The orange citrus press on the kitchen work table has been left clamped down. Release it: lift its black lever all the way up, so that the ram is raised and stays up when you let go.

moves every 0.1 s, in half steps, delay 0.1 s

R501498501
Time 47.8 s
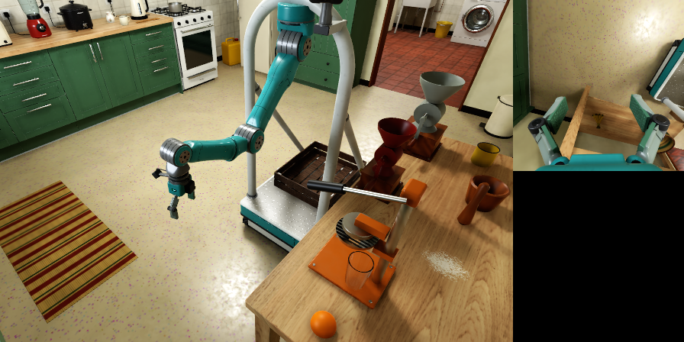C539 R434692433495600498536504593096

R511504489493496501500
R527516471482492504500
R547524451470488507500
R565526437462484509500
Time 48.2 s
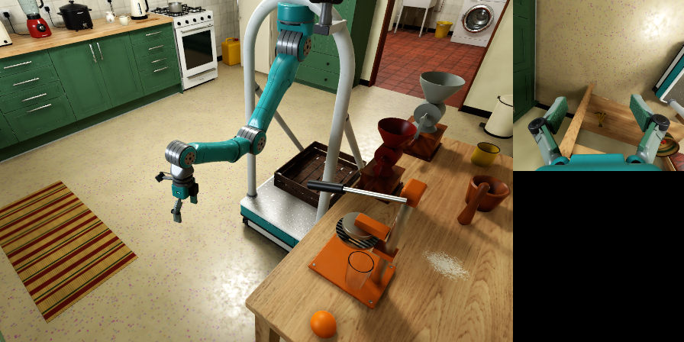C539 R438695429493599489532513594096

R579522432453480509500
R589514431449480508500
R599500435448482506500
R605486442445484506500
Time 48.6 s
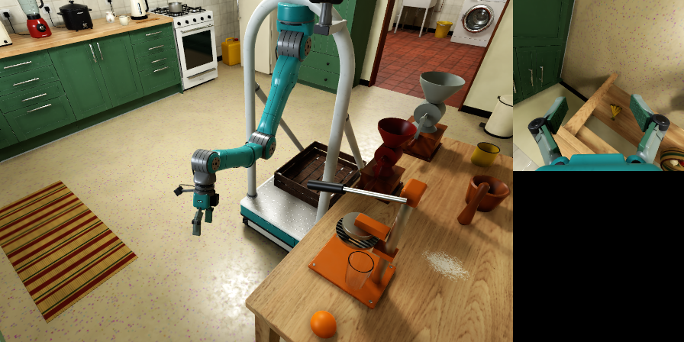C539 R455699414491589455517545587096

R608472453442486503500
R611460465442488501500
R611446479445488498500
R609436492443490496500
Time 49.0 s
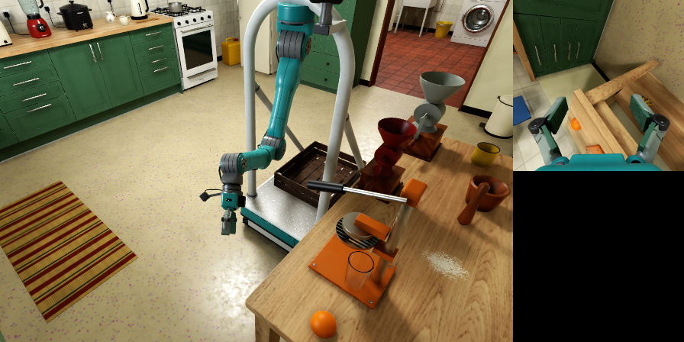C539 R482691404497560420508580560096

R603430503445492495500
R600424514448494492500
R593416524449496491500
R587412532449496488500
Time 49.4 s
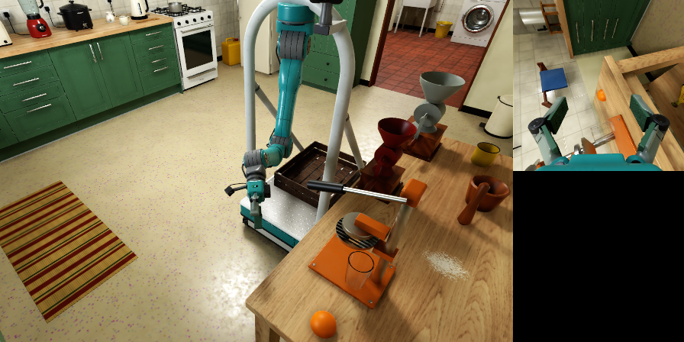C539 R501678406502530405510595530096

R580410539451498487500
R573410543454498487500
R563414542459498487500
R555420536465498487500
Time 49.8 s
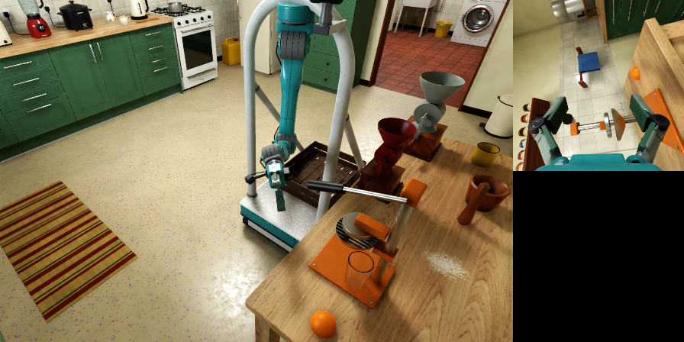C539 R517659414504496400519598497096

R546430522470498490500
R538442505477500491500
R530456493485500493500
R521472488492498497500
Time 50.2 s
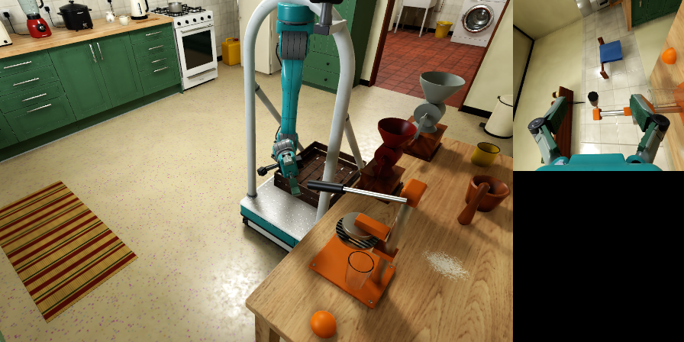C539 R526646417503477403527594479096

R510484490
R504492496
hold
hold
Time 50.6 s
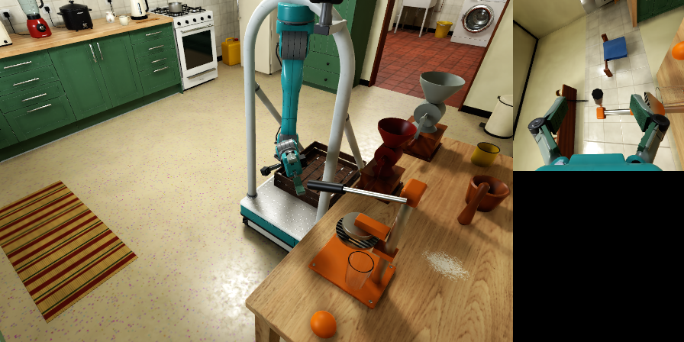C539 R528643415504475403528593477096

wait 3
R501496504
hold
hold
R503496500500500500490
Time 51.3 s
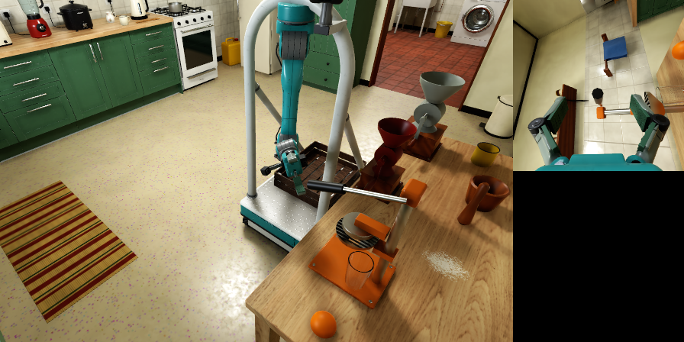C539 R528643415504475403528593477096

R516486487
R532476469499502501475
R540470450
R542466440500502500474
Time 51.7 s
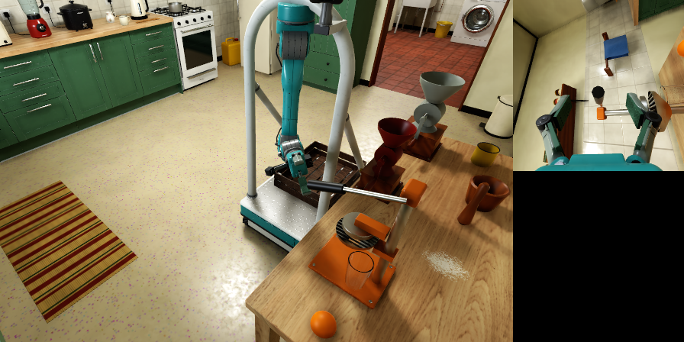C539 R533640410503475403527593477078

R535468441
R528474448500502500493
R519480459
R510484470500500500466
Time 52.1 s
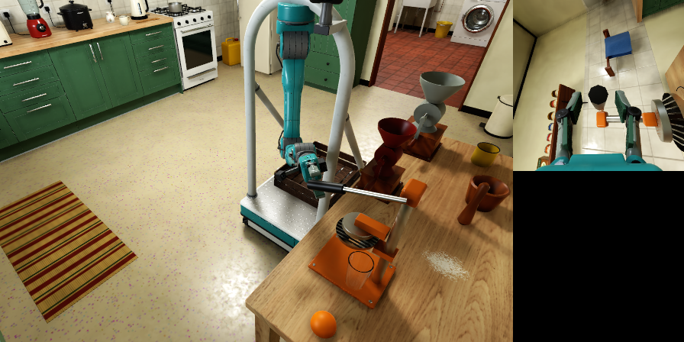C539 R540634396502475403527593476055

R507490485
R503494494
hold
R501496501
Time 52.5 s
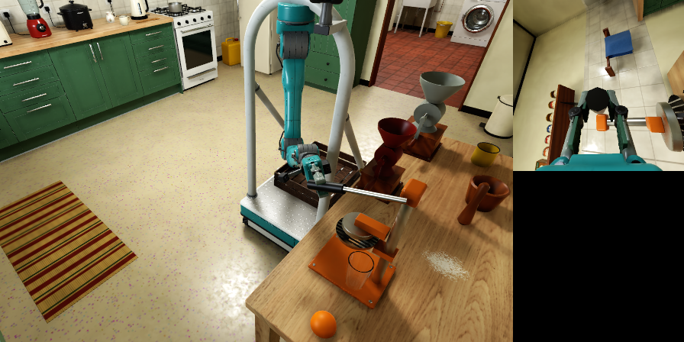C539 R541633394502475403527593476027

hold
R501496501500500500492
R500494503
R497480503506500506500
R493464507511500514500
R491444508517500520500
R491434508521500524500
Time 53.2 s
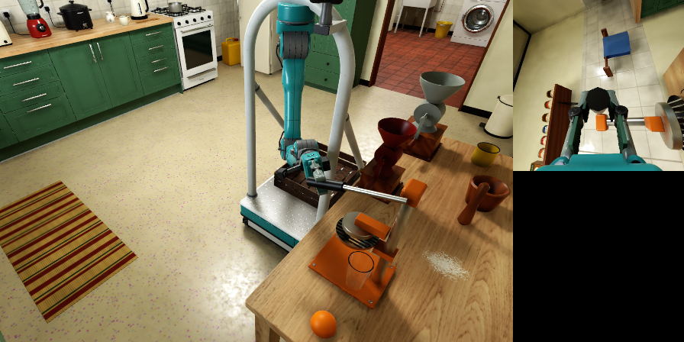C539 R540630394503480402522596481027

R494426506522500529500
R499424501522502529500
R503424500522502529500
R507426496522500529500
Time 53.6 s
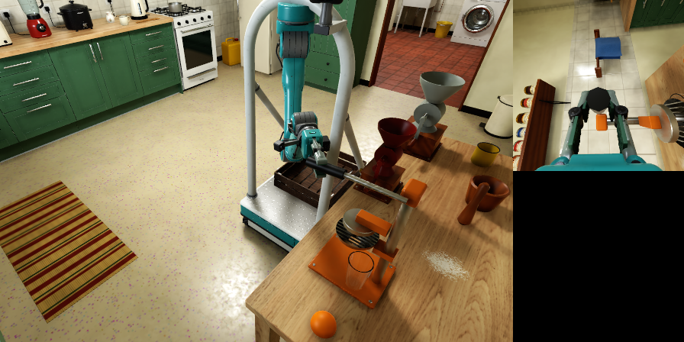C539 R539616396506499400502600499027

R511426492522500529500
R516428487522500529500
R519430485524500527500
R521434482524500527500
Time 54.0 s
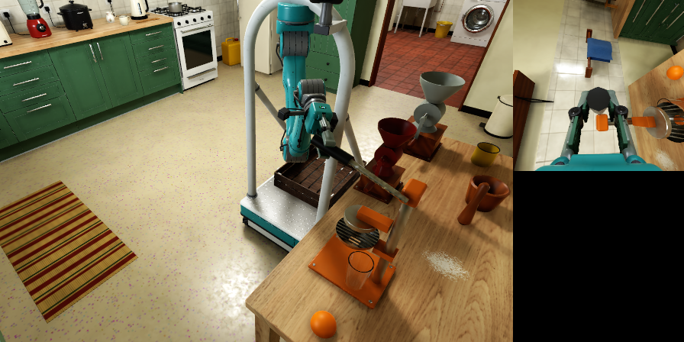C539 R541600394503521402477595520027

R526436478524500527500
R529438475522500529500
R533442471522500529500
R534446469524500527500
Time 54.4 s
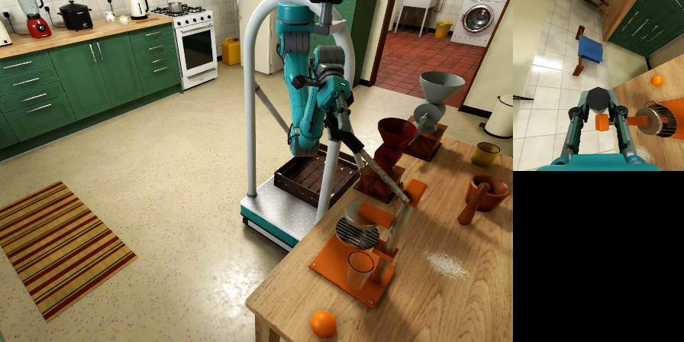C539 R546586389496539408458583537027

R539450468525498529500
R542454465525498529500
R544458462525498529500
R546464461525498529500
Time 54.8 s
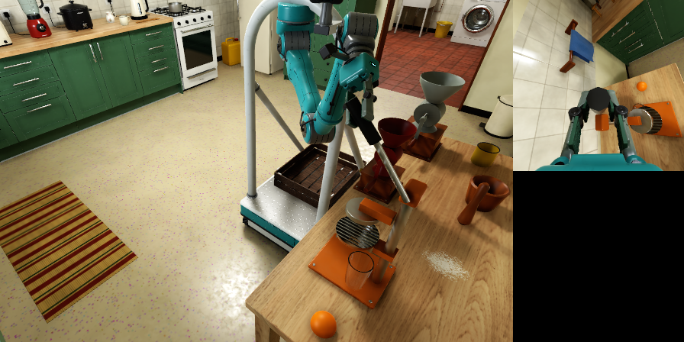C539 R553576383487552416444566549027

R547468460524500527500
R549474458524498527500
R547480460524498527500
R543486461521498524500
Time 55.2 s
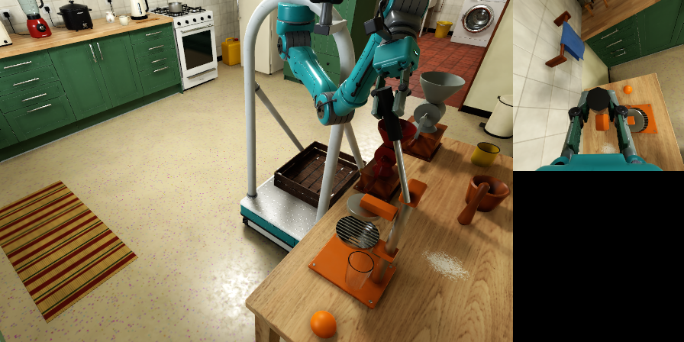C539 R564568374473564428431539561027

R537492467518498521500
R532496472514498517500
R522500479510498513500
R516504485508498509500
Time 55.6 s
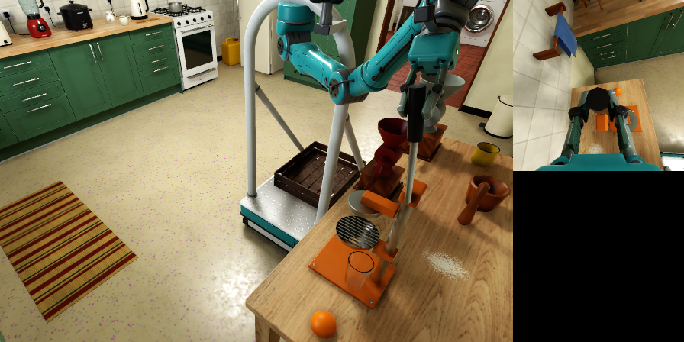C539 R571565368463568436426521564027

R509504492
hold
hold
R501506496501498501540
R501506499500498500540
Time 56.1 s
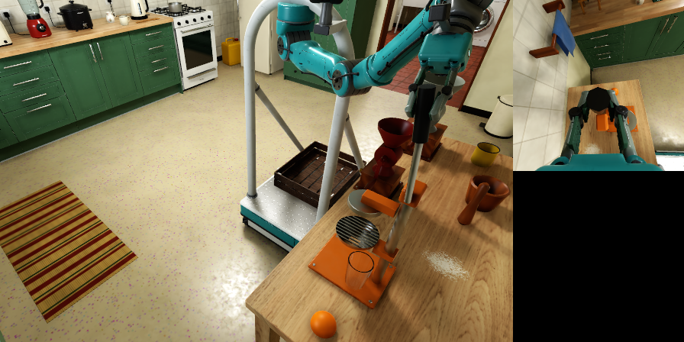C539 R572565367462568438426518565027

R501506499500498500540
R501506499501498501540
R501506499501498501540
R500494506500500500540
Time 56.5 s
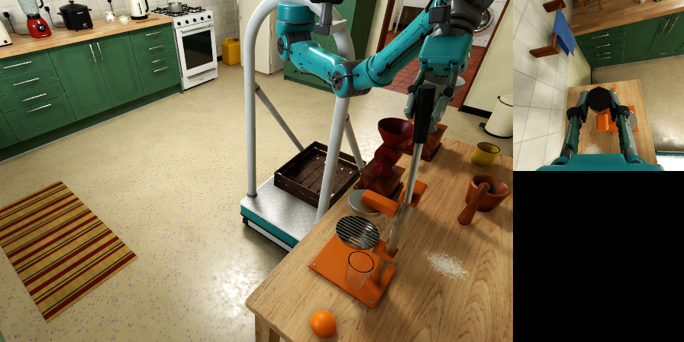C539 R573566366462568438426518565038

R510478521497498500540
R521460538494496500500
R519456560489490497500
R512460578482484493500
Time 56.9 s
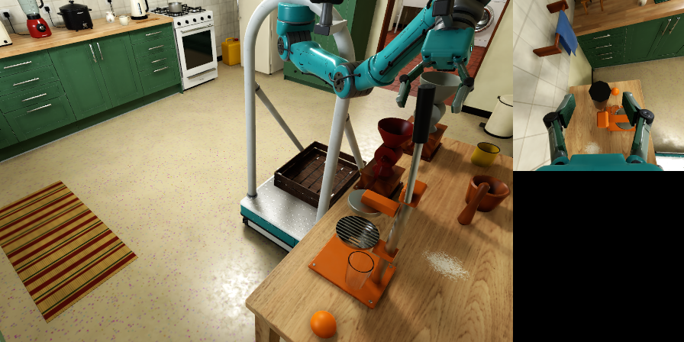C539 R576560371464567435424520562092

R502474588477480491500
R493486596476480493500
R486496592476482495500
R483502580480486497500
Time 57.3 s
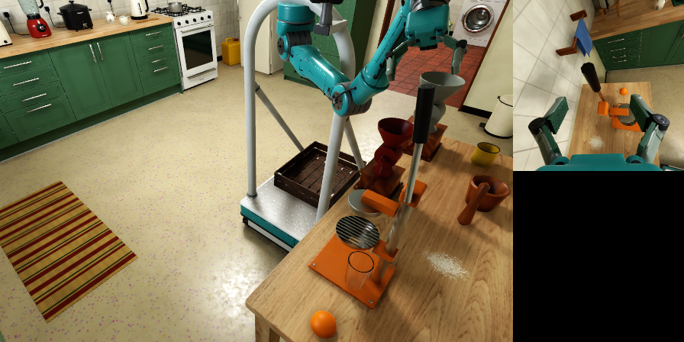C539 R575556390478556420418534545096

R485504562484490498500
R488504548489492500500
R493502530494496500500
R497498514
